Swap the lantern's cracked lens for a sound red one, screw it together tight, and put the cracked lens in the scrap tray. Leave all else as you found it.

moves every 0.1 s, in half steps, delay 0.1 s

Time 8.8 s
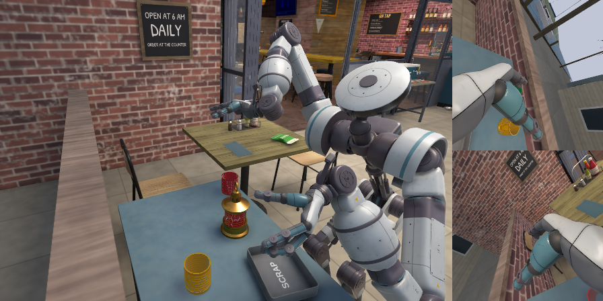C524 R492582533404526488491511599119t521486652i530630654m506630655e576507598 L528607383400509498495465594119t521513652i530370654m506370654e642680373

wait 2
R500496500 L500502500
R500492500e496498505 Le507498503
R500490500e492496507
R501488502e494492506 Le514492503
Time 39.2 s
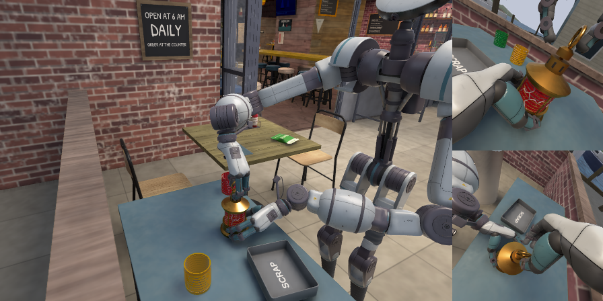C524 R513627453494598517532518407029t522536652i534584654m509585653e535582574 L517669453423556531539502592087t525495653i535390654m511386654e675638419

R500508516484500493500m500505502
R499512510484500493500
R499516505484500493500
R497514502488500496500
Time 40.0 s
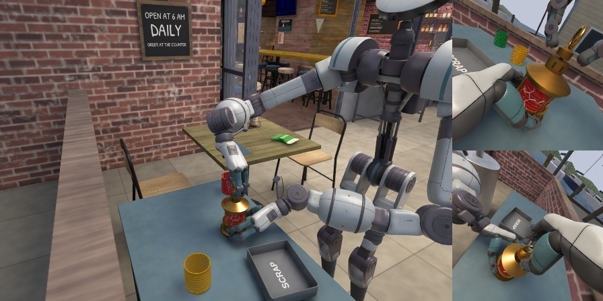C524 R514630456499600500532500405039t521528653i534588654m509588655e539587583 L517669453423556531539502592087t525495653i535390654m511386654e675638419

hold
hold
R499504498
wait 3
R497504499t501503501i500498501m500496500
R497504499499500498500t501505501i500496501m500495500
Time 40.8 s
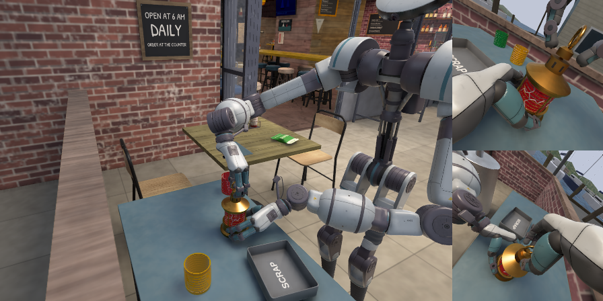C524 R514630456499600500532500405039t521528653i534588654m509588655e539587583 L517669453423556531539502592087t525495653i535390654m511386654e675638419

Ri500495500m500495500
Rt500506500i500493500m500495500
Rt500505500i500493500m500495500
Rt500505500i500494500m500495500
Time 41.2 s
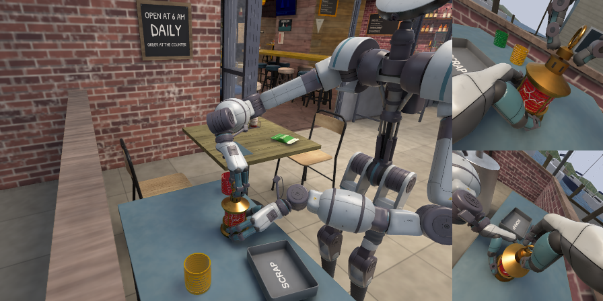C524 R514630456500600500532500405027t522534654i534581655m509581655e539587583 L517669453423556531539502592087t525495653i535390654m511386654e675638419

Rt500500499i500493500m500494500
Ri500493500m500494500
Rt500503499i500498499m500499499
Rt501510498i499498498m500499498
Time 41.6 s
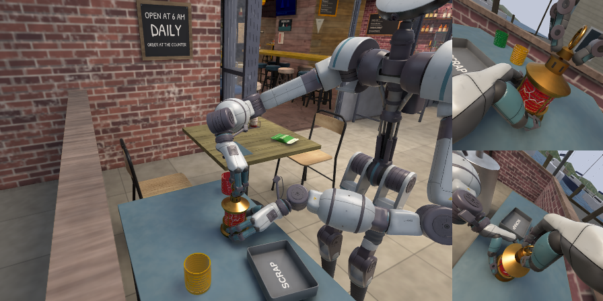C524 R514630456500600499532500405021t521534653i534575656m509576655e539587583 L517669453423556531539502592087t525495653i535390654m511386654e675638419

R497504499t501515497i499497498m500497498
Rt501516496i499494498m500494498
Rt501514497
hold
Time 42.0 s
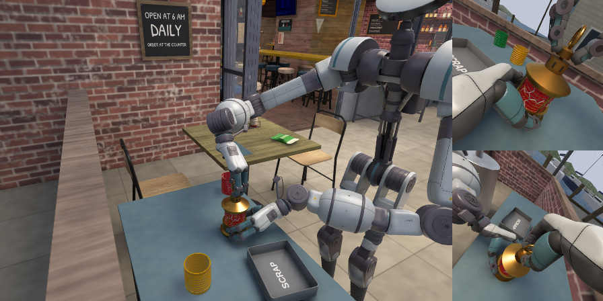C524 R514631456500600500532500405018t522538653i534575655m509577654e539587583 L517669453423556531539502592087t525495653i535390654m511386654e675638419

hold
hold
L498514501t499481500i499509500m499509500
R499500498 L500510500t500501500i500501500m500501500
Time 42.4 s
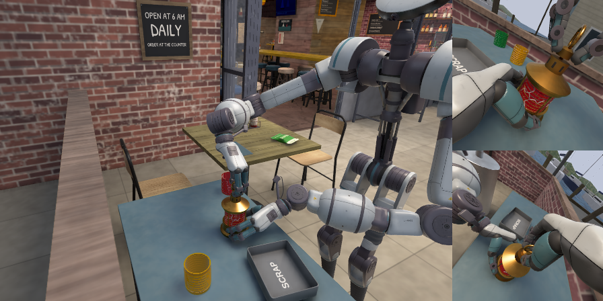C524 R514631456500600500532500405018t522537653i534575654m509576654e539587583 L517669453423556531538502592088t525496653i535390654m511385654e675638419

R499496498 L500506500i500499500m500499500
L498500501
R499496498 L498494501t499500500i499499500m499499500
R499494498 L500494500i500499500m499499500
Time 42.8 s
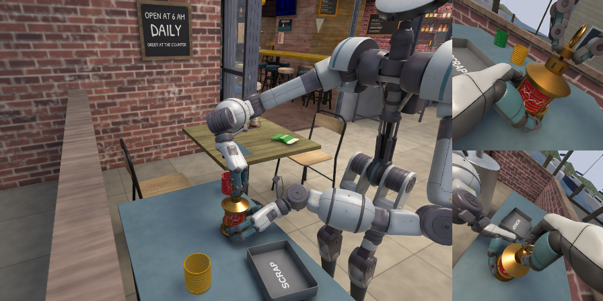C524 R514630455500600500532500405018t522537653i534575654m509576655e539587583 L517669453424556531538501592092t525498653i535388654m512384654e675638419

R499490498 Lt500504500i500495500m500495500
R500492500 Lt499508500i499490500m499492500
R501494502 Lt498509500i499490500m498490500
R501496502 Lt498507500i499493500
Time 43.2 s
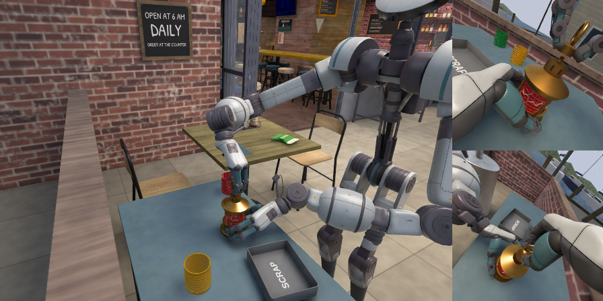C524 R513628455500600500532500405018t522538653i534575654m509577655e538586583 L517668453424556532538500592109t523506653i534378654m510376654e675638419

R500498500 Lt498503500m499498500
hold
Lm500502500
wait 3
R502502503
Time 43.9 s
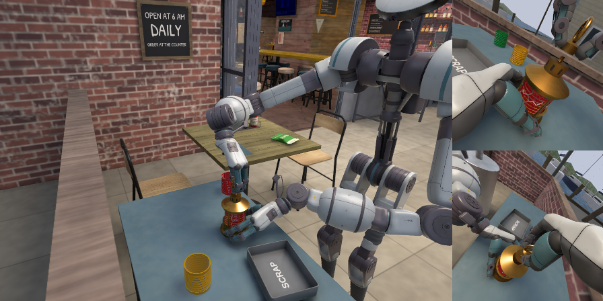C524 R513627455500600500532500405018t522538653i534575654m509577655e538586583 L517668453424556532538500592114t522509653i534375654m509375654e675638419

L501504502
hold
hold
hold
R500494500 L505496497t500496500i500504500m500505500
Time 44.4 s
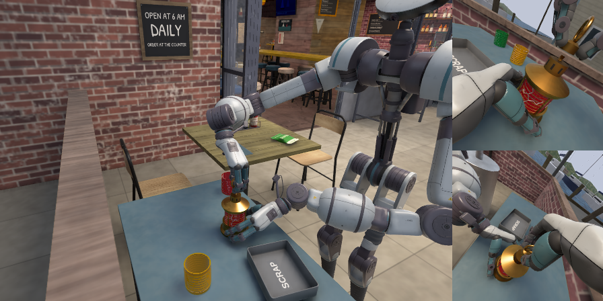C524 R514627456500600500532500405018t522538653i534575654m509577655e538586584 L517668453424556532538500592114t522509653i534375654m509375654e675638419

R499486503 L515492493t500493500i500508500m500508500
R495480510 L528482488t500490500i500510500m500511501e522492475
R486480520 L540472485t499490500i500510500m500511501
R472486535 L553462480t499489500i500510500m500511500
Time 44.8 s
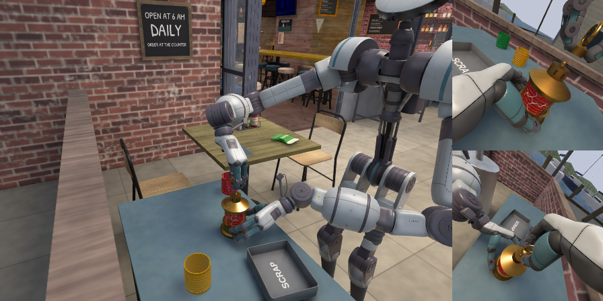C524 R512623458500600500532500405018t522538653i534575654m509577655e538584585 L522664451423556531538500592092t522498653i534387654m509386655e680637415

R461496551 L561458477t500489500i500506500m500510500
R450502568 L553456480498502497500t500496500i500506500m500505500e539478453
R441504577 L539456483495504491500t500497500i500505500m500504500
R438506579e505480546 L516460492493506488500i500502500
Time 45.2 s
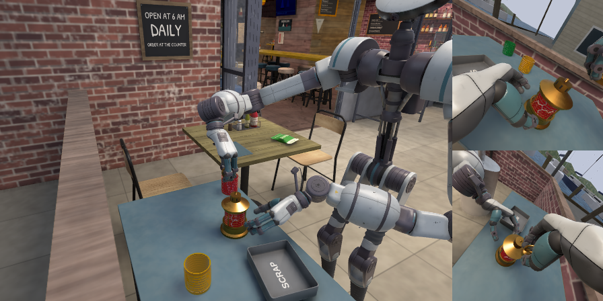C524 R502623472500600499532499405018t522538653i534575654m509577655e539582594 L534655446425559531539501592074t521490653i534395654m509395655e688633406

R438514579 L499464498490508483500t501487499i499506500m500507499
R440528576 L483464506485510479500t500499500i500501500m499500500
R446546570 L473462509482512474500t500501500m500499500
R453568558 L471464513481514472500e415460474
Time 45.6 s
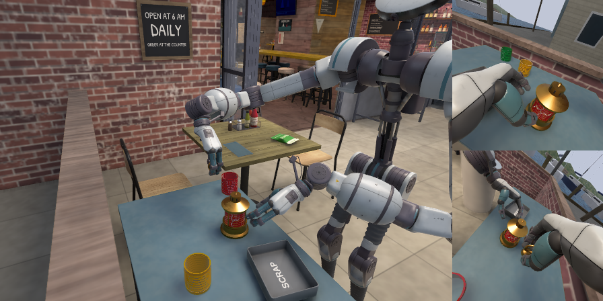C524 R489629488501600499532499405018t522538653i534575654m509577655e541581602 L532647447437572529546504589068t521486653i534398654m509398654e678627400

R462580546 L471460513480514470500m500499500
R471588536 L469462511481512469500
R475592532 L468462512481512469500
R478590530e509522495 L468462512480514470500
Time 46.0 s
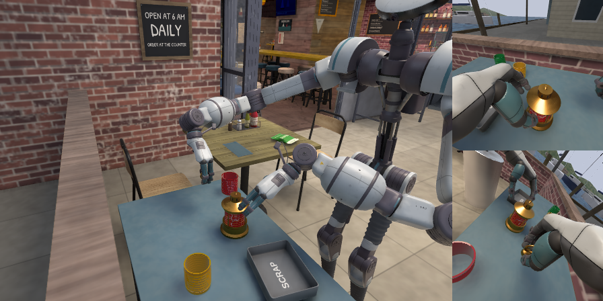C524 R482648497501600499533499405018t522538653i534575654m509577655e544586602 L526640449458588523555505583070t521487653i534397654m509397654e658618397

R479582527 L469460514480514470500
R481568523 L469460514481512472500e408446506
R487552517 L469462514481512472500
R491532512 L469464511481512472500
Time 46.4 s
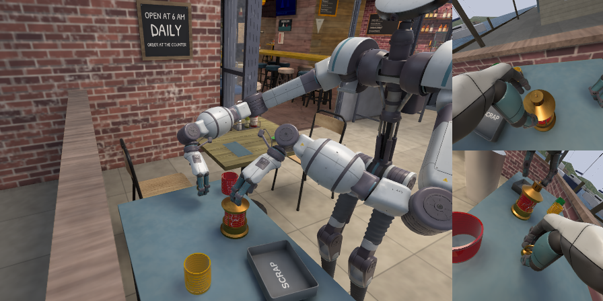C524 R478663502501600499533499405018t522538653i534575654m509577655e545590600 L520631452479597512564504577070t521487653i534397654m509397654e639607399

R496524509 L472470512484512473500
L477472512487510478500
L482476509488508484500
Rm499493497 L489486504491504489500
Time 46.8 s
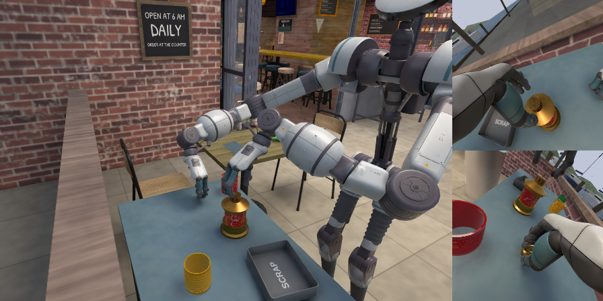C524 R477666503501600500533499405018t522538653i534575654m509577655e546591599 L515626454497600502570501571070t521487653i534397654m509397654e625598403

L493492504496502493500
hold
L498498501
hold
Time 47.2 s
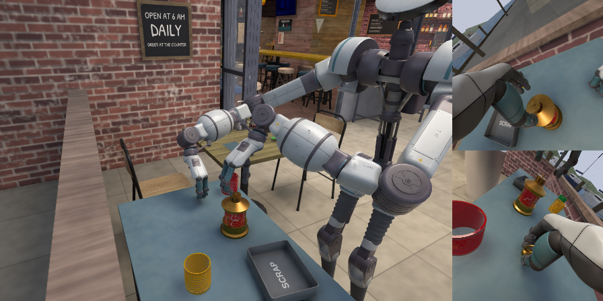C524 R477666503500600500533500405018t522538653i534575654m509576654e546591599 L514624454500600500571500571070t521487653i534397654m509397654e622597404

hold
R500500500
hold
hold
R499498498 L499498498
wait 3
L501510502t500498500i500502500m500502500
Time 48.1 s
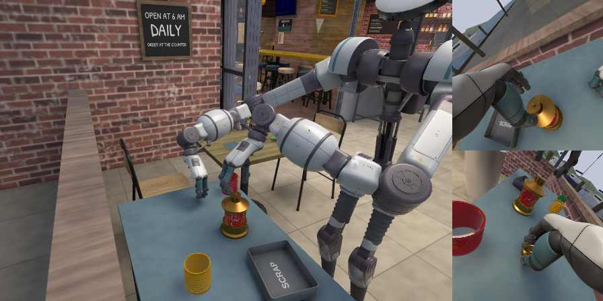C524 R477665503500600500533500405018t522538653i534575654m509576654e545591599 L514624454500600500571500571070t521487653i534397654m509397654e622597404

L499522503t500495500i500505500m500505500
L498538501i500505500e507510500
L500548500t500495500i500505500m500505500e510512501
L500542500t500496500i500505500m500505500
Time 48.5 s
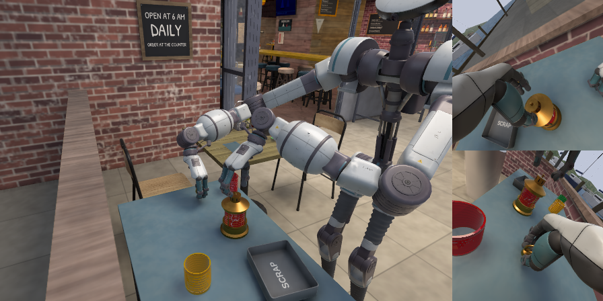C524 R477666503500600500533500405018t522538653i534575654m509576654e545591599 L514630454500600500571500571061t521483653i534402654m509401654e624599404

L501528502t500496500i500505500m500505500
L500512500t500496500i500505500m500505500
L500504500t500496500i500505500m500505500
Lt500496500i500505500m500505500
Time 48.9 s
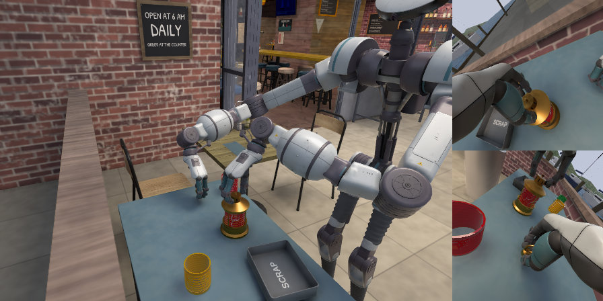C524 R477665503500600500533500405018t522538653i534575654m509576654e545591599 L514635454500600500571500571050t522478653i534408654m509408654e625600405

Lt500496500i500505500m500505500
Lt500496500i500505500m500505500
Lt500496500i500505500m500505500
Lt500495500i500505500m500505500
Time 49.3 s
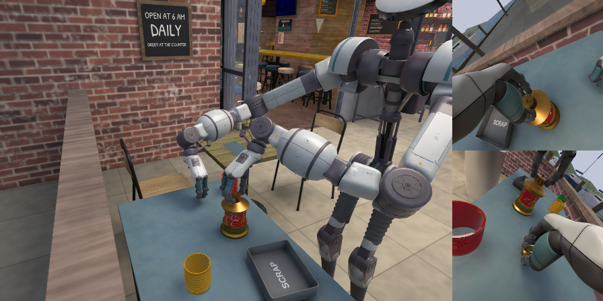C524 R477666503500600500533500405018t522538653i534575654m509576654e545591599 L514635454500600500571500571039t522474653i534414654m509414654e625601405

Lt500495500i500505500m500505500
Lt500495500i500505500m500505500
Lt500499500i500501500m501500500
Lt500493499i499503499m500502499
